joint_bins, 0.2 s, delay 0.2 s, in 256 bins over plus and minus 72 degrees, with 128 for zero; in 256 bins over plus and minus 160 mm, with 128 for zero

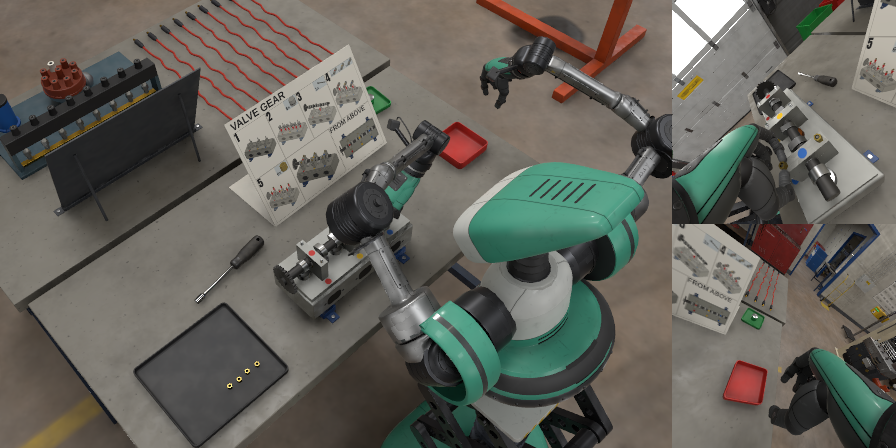R joints 124 87 -89 114 -102 85 -140, 472 -401 251, -1 0 -100, 97 -26 -1, 22, tips 15 21 124, 16 72 125, 6 44 74, -10 40 66, -21 39 60. L joints 130 -2 -114 86 115 -107 163, 430 -10 154, 0 0 -100, -4 -100 0, 4, tips 16 -33 106, 20 -58 108, 7 -45 63, -10 -43 56, -22 -41 51. Torso joints 227. Base. Camera -257 697 1404, 47 -38 -80, -65 -76 -2

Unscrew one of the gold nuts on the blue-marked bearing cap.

128 128 128 128 128 128 128 59 128 128 128 128 128 128 128 128 128 128 128 128 128 128 128 130 141 131 147 107 143 100 23 129 127 129 127 127 128 128 128 131 128 129 131 128 129 132 128 128 128 128
